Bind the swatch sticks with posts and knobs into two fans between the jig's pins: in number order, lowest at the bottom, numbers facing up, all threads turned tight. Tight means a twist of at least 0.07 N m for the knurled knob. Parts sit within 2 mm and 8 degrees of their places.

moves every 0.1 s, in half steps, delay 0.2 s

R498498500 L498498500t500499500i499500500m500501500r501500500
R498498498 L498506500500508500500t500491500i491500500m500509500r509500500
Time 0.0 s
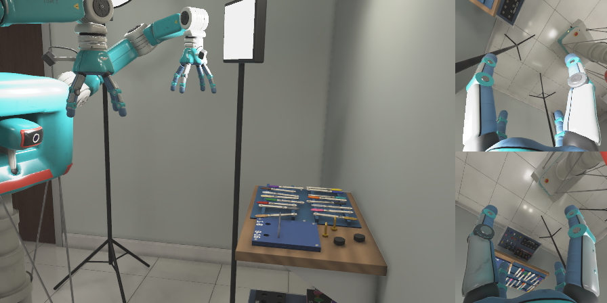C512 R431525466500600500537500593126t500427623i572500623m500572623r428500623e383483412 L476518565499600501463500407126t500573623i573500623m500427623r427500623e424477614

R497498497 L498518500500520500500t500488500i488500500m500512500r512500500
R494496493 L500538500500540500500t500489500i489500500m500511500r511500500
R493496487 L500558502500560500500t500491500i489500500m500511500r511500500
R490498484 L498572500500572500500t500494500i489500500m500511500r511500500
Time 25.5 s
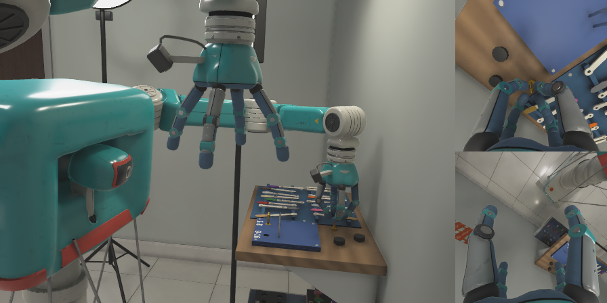C512 R504525371499600500529500596126t500427623i572500623m500572623r428500623e459485315 L567581458501600500400501507016t500514623i515500623m500485623r485500623e526531518

hold
hold
Lt500496500i496500500m500504500r504500500
Lt500495500i495500500r505500500
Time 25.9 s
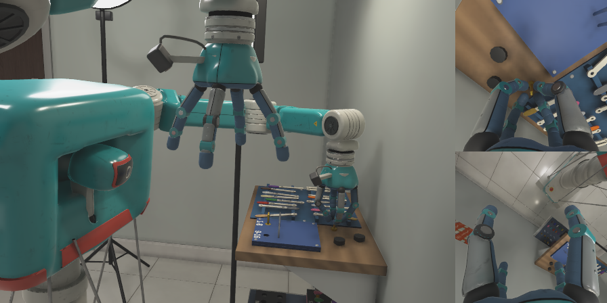C512 R504525371499600500529500596126t500427623i572500623m500572623r428500623e459485315 L567582458501600500400501507016t500514623i515500623m500485623r485500623e526531518

Li495500500m500505500r505500500
Lt500495500i495500500m500505500r506500500
Lt500495500i495500500m500505500r506500500
Lt500495500i494500500m500505500r506500500
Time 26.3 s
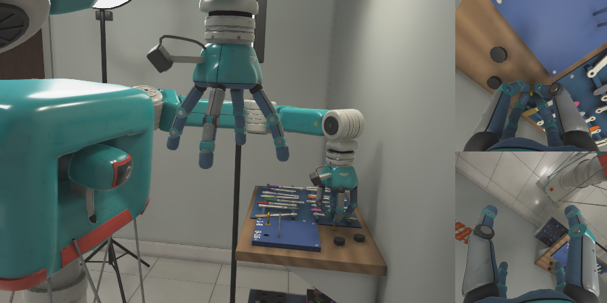C512 R504525371499600500529500596126t500427623i572500623m500572623r428500623e459485315 L567582458501600500400501507008t500510623i511500623m500489623r490500623e526531518

L498494500i494500500m500506500r506500500
L498486500t500497498i495500497m500506497r506500497
L498474500t500493495i488500492m500512492r512500492
L498456500t500489492i483500487m500517487r518500486
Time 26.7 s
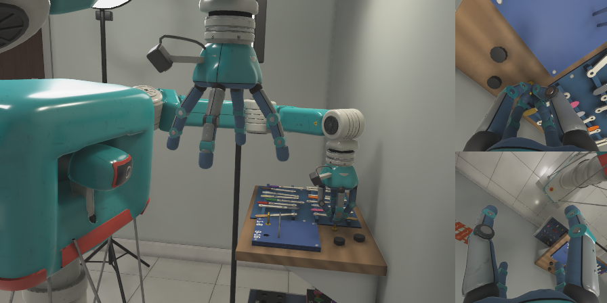C512 R504525371499600500529500596126t500427623i572500623m500572623r428500623e459485315 L567581458501600500400501507002t500507624i508500625m500491625r493500625e526531518

L494444499500502500500r517500488
L474448491500516500500i484500489m500516489
L446464479500532500500i484500490m500516490
L415480467500550500500r515500490
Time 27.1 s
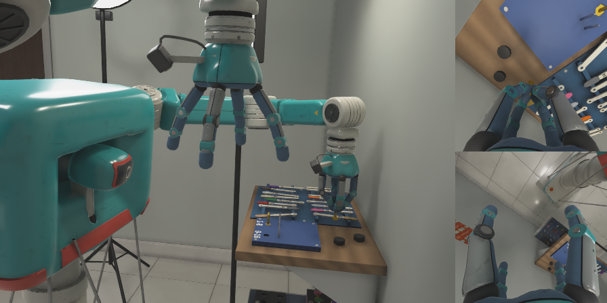C512 R504525371499600500529500596126t500427623i572500623m500572623r428500623e459485315 L566572458501600500400501509000t500505622i507500623m500493623r494500623e526526518

L393492460500562500500
L382498456502568502500
L384500456502568502500
L399508461500560500500
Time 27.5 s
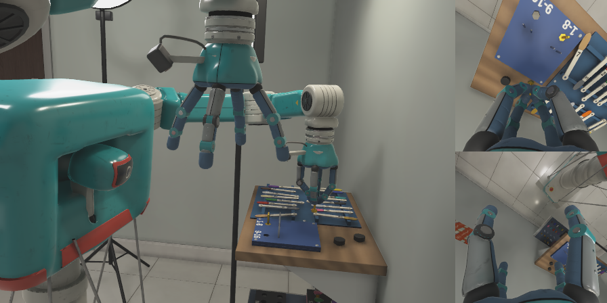C512 R504525371499600500529500596126t500427623i572500623m500572623r428500623e459485315 L547569451501600499411501546000t500505622i507500623m500493623r494500623e526526519

L420518470500548500500
L451524484500528502500
L480522492500512502500
L496514499
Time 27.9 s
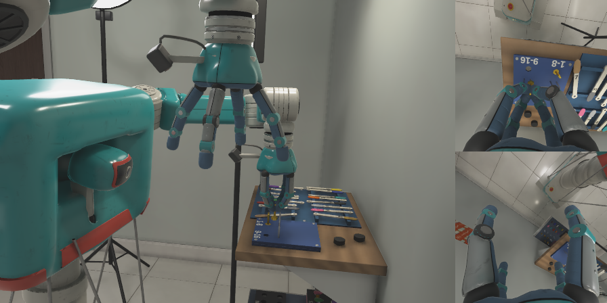C512 R504525371499600500529500596126t500427623i572500623m500572623r428500623e459485315 L527572443501600500437500578000t500505622i507500623m500493623r494500623e527529515

hold
hold
L498496500
hold
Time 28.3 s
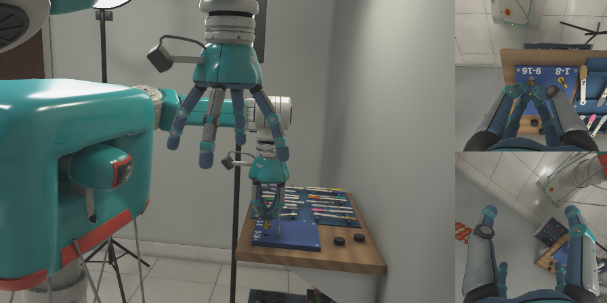C512 R504525371499600500529500596126t500427623i572500623m500572623r428500623e459485315 L526575443500600500440500580000t500505622i507500623m500493623r494500623e527530515

hold
L500500500498498498500
L500506502
L500512502498498498500
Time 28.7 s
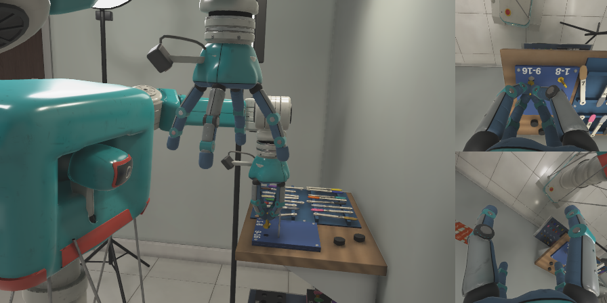C512 R504525371499600500529500596126t500427623i572500623m500572623r428500623e459485315 L526575443500600500439500579000t500505622i507500623m500493623r494500623e527530515

L498514502
L498514502500498500500
L498512502
L500510500
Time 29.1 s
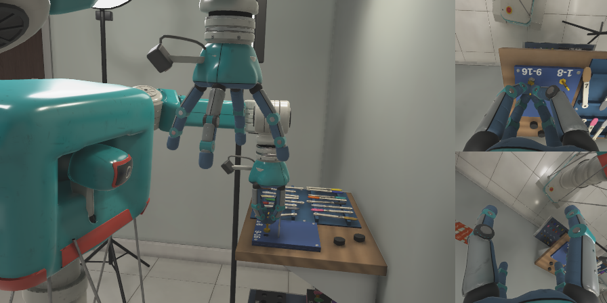C512 R504525371499600500529500596126t500427623i572500623m500572623r428500623e459485315 L526578443501600498438502579000t500505622i507500623m500493623r494500623e526532516

L498506500
L498504500
hold
L500500500
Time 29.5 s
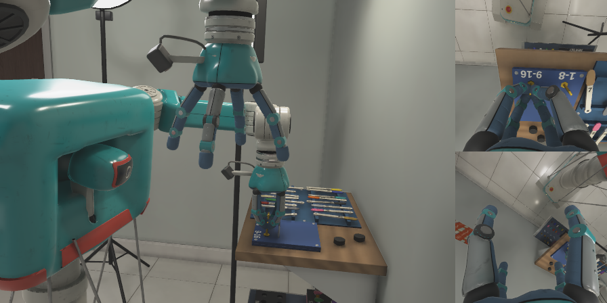C512 R504525371499600500529500596126t500427623i572500623m500572623r428500623e459485315 L526580443501600499438501578000t500505622i507500623m500493623r494500623e526533516

hold
L498498500
hold
Lt500493496i487499492m501513492r512499493
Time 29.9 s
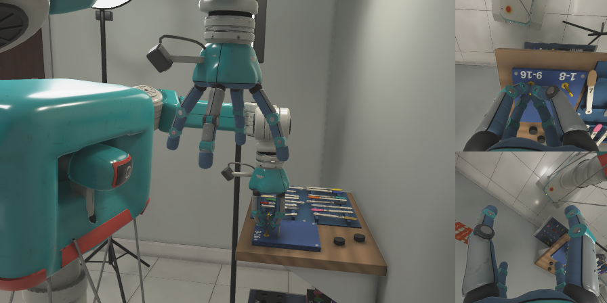C512 R504524371499600500529500596126t500427623i572500623m500572623r428500623e459485315 L526581443501600499438502578000t500505622i507500623m500493623r494500623e526533516

Lt500498499i495500498m500504498r504500498
Lt500501500i501500500m500499500r499500500
Lt500502500i502500500m500498500r498500500
Lt500503500i503500500m500497500r497500500
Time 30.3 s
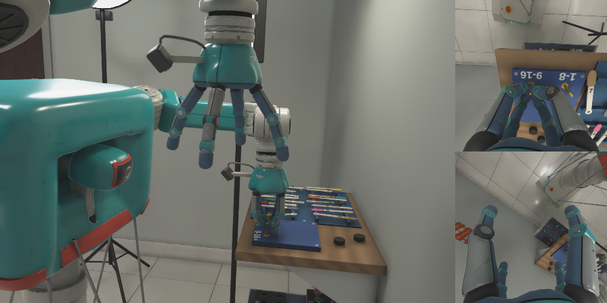C512 R504525371499600500529500596126t500427623i572500623m500572623r428500623e459485315 L526581443501600499438502578001t500506623i508500623m500492623r494500623e526533516

Lt500504500i504500500m500496500r496500500
Lt500507500i507500500m500493500r492500500
Lm500495500
Li504500500r495500500
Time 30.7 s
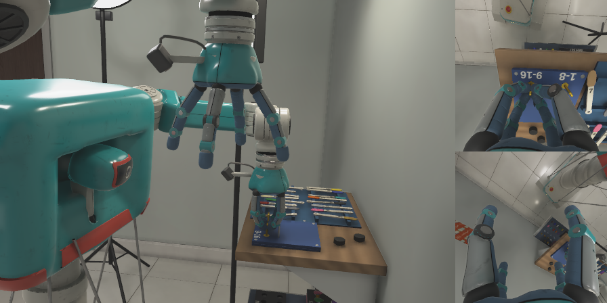C512 R504525371499600500529500596126t500427623i572500623m500572623r428500623e459485315 L526581443501600499438501578008t500510623i511500623m500489623r490500623e526533516

hold
L498496500
L498486500
L498474502498496500500
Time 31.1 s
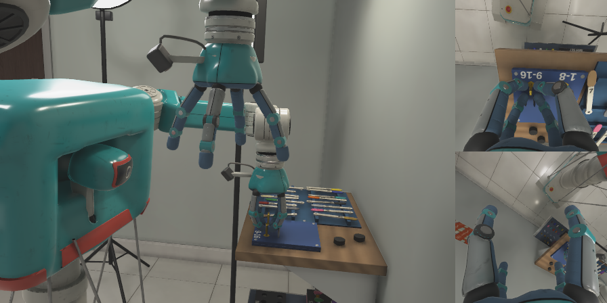C512 R504525371499600500529500596126t500427623i572500623m500572623r428500623e459485315 L526581443501600499438501578017t500515623i515500623m500485623r485500623e526533516

L501466514498480500500t500501500
L504464528500462500500
L506474546500438500500
L509488561500416500500e479482562
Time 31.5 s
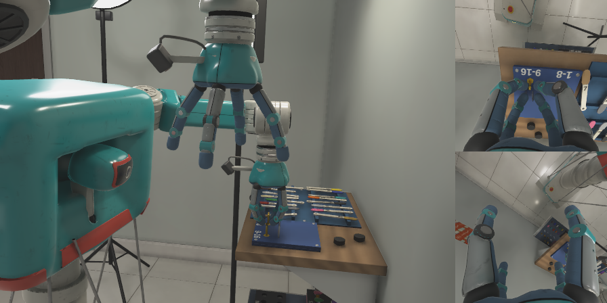C512 R504525371499600500529500596126t500427623i572500623m500572623r428500623e459485315 L527576445501600498430502572017t500515623i516500623m500485623r484500623e525530519

L511498571498404502500
L511498571498402502500
L513498569498402502500
L513496569500404502500
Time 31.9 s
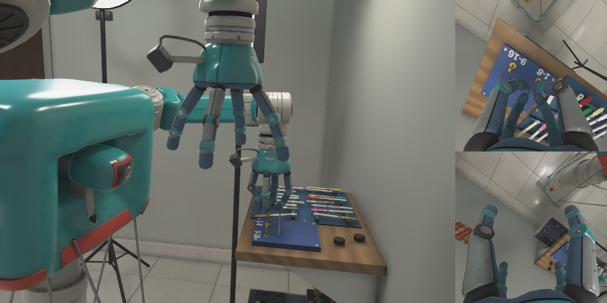C512 R504525371499600500529500596126t500427623i572500623m500572623r428500623e459485315 L529574458501600498401501517018t500516623i516500623m500485623r484500623e520527533

L511498571500404502500
L511498571500402500500
L511498569500402500500
L511498569500402500500
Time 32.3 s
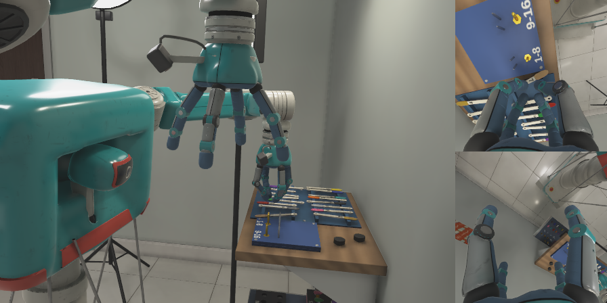C512 R504525371499600500529500596126t500427623i572500623m500572623r428500623e459485315 L532574474500600499415500447018t500516623i516500623m500484623r484500623e511524545

L511496571500402500500
L513496571498402500500e452472541
L513498569498404500500e452466535
L511498569500404502500e455470530
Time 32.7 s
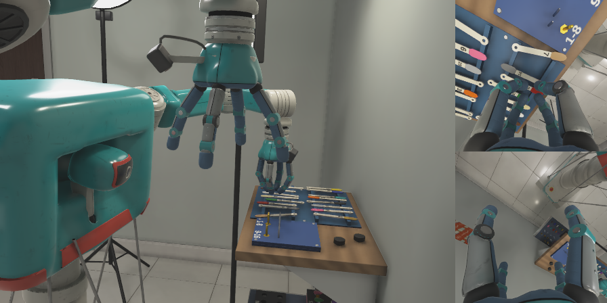C512 R504525371499600500529500596126t500427623i572500623m500572623r428500623e459485315 L535574489501600499472499404018t500516623i516500623m500484623r484500623e501519555

L511496569500402502500
L511496571500402500500
L511498571500402500500
L513500567500404500500
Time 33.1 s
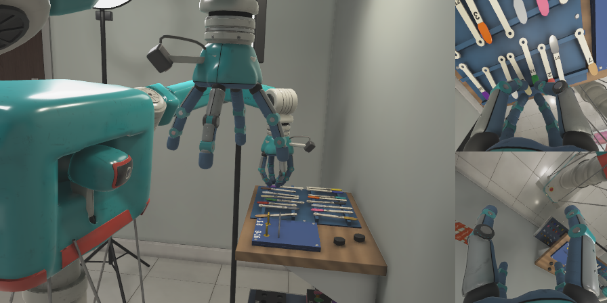C512 R504524371499600500529500596126t500427623i572500623m500572623r428500623e459485315 L538574504500600499544499410018t500516623i516500623m500484623r484500623e492513561

L511504561500414500500
L510510553500428500500
L503516534500454500500
L501518514500480500500
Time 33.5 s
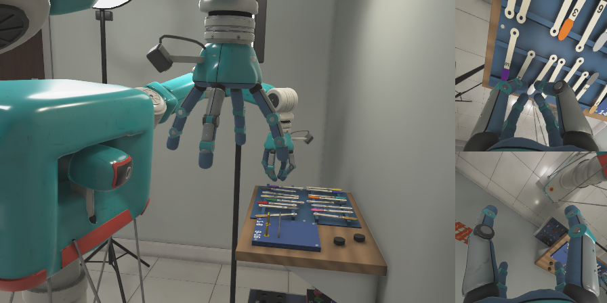C512 R504525371499600500529500596126t500427623i572500623m500572623r428500623e459485315 L541575518500600500590500457018t500516623i516500623m500484623r484500623e485509564

L501510504500494500500
hold
L498498500
hold
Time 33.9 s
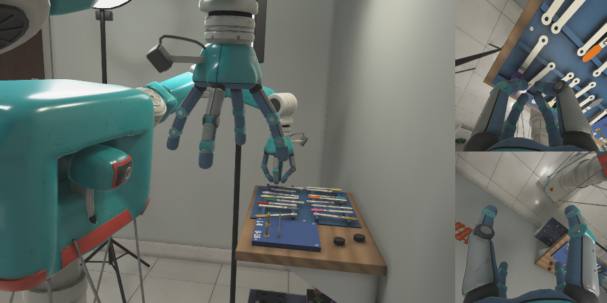C512 R504525371499600500529500596126t500427623i572500623m500572623r428500623e459485315 L542578521500600499596500472018t500516623i516500623m500484623r484500623e485510564

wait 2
Lt500521501i499500500m500514495r501500500
Lm500518490
Lt500521500m500518489
Lm500517488
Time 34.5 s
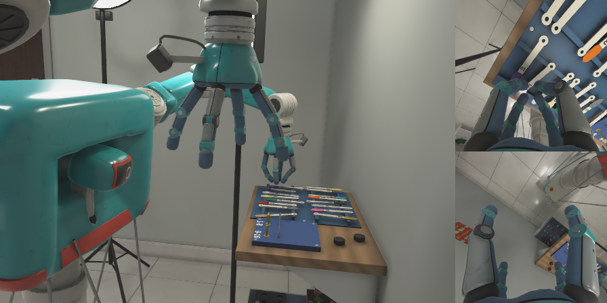C512 R504524371499600500529500596126t500427623i572500623m500572623r428500623e459485315 L541578521500600500596500471022t500525624i515500623m500489621r485500623e485510564

Lm500515486
Lm500514486
Lm500510487
Lm500506489
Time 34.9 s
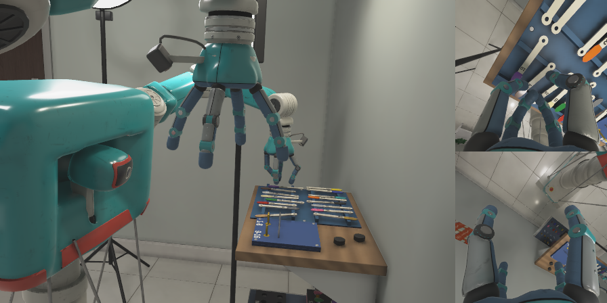C512 R504525371499600500529500596126t500427623i572500623m500572623r428500623e459485315 L541578521500600500596500471017t500540623i515500623m500510607r485500623e485510564

Lm500503491
Lm500502492
Lm500501493
Lm500500493
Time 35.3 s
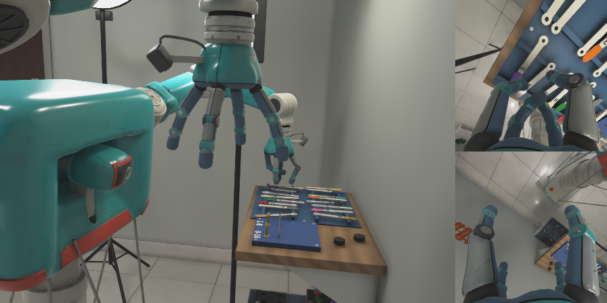C512 R504525371499600500529500596126t500427623i572500623m500572623r428500623e459485315 L541578521500600500596500471009t500540623i515500623m500518593r485500623e485510564

Lt500492500m500500493
Lt500483502m500500493
Lt500480500m500499493
Lt500475494
